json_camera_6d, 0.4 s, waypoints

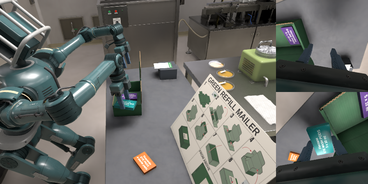R -60 48 908, 19 84 50, 30 -54 79, 55. L -68 -168 1185, 25 85 47, 34 -53 78, 52. Base. Camera 648, -5 -83 -55
{"right": {"position": [-0.060, 0.048, 0.908], "rotation": [-0.933, 0.001, 0.361, 0.304, -0.536, 0.788], "gripper": 0.055}, "left": {"position": [-0.068, -0.168, 1.185], "rotation": [-0.908, 0.038, 0.417, 0.336, -0.528, 0.780], "gripper": 0.052}, "base": [0.000, 0.000, 0.000]}

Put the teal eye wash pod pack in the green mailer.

{"right": {"position": [-0.059, 0.012, 0.997], "rotation": [-0.980, 0.169, 0.108, -0.002, -0.546, 0.838], "gripper": 0.051}, "left": {"position": [-0.068, -0.168, 1.185], "rotation": [-0.908, 0.038, 0.417, 0.336, -0.527, 0.781], "gripper": 0.052}, "base": [0.000, 0.000, 0.000]}
